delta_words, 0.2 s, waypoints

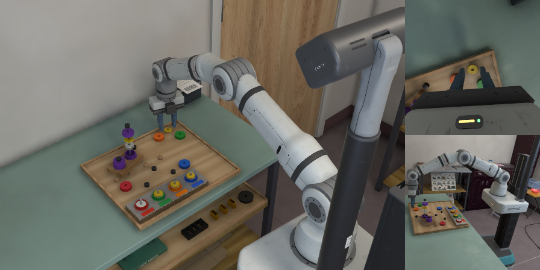R -116 1125 1452, 0 100 0, 91 0 42, 36. Base. Camera 1161, 0 63 78, 100 0 0

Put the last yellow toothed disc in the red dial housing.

R down 9
